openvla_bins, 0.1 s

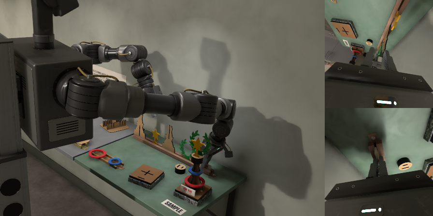R 178 235 1544, -28 79 54, -67 23 -70, 4. L -26 25 1629, 32 95 -3, 62 -19 76, 28. Base. Camera 817, 6 -93 -37

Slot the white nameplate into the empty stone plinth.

128 128 128 128 128 128 0 143 132 124 132 133 128 66 128 128 128
